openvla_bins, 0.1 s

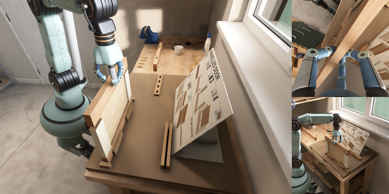R -121 -52 582, 1 76 65, 99 11 -13, 14, tips 0 -22 146, 5 10 141, -6 10 141. Base. Camera 628, -5 -76 -65

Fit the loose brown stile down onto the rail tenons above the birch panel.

128 129 129 128 128 128 0 128 128 128 128 128 128 128 128 128 128 128 128
